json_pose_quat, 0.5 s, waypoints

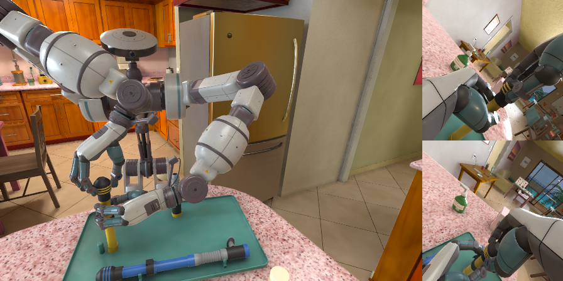R 648 -25 242, 2 -4 -100, 51 -86 5, 32, tips 21 30 153, 30 82 154, 6 83 155. L 642 -32 166, -42 -88 -22, -90 43 1, 13, tips 22 -41 152, 31 -72 154, 7 -76 154. Camera 1204 166 585, -91 17 -38, 17 98 2
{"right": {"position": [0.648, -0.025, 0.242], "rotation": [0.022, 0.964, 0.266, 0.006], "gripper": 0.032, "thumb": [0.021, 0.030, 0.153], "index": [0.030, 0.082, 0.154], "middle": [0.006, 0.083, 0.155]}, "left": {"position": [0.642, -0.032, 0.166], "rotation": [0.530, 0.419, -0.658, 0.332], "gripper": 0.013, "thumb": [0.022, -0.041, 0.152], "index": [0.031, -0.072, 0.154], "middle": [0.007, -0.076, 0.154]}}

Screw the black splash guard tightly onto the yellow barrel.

{"right": {"position": [0.649, -0.027, 0.241], "rotation": [0.029, 0.987, 0.155, 0.005], "gripper": 0.017, "thumb": [0.024, 0.061, 0.144], "index": [0.029, 0.062, 0.148], "middle": [0.007, 0.072, 0.150]}, "left": {"position": [0.644, -0.031, 0.165], "rotation": [0.531, 0.421, -0.656, 0.332], "gripper": 0.000, "thumb": [0.024, -0.071, 0.140], "index": [0.029, -0.053, 0.146], "middle": [0.006, -0.063, 0.148]}}
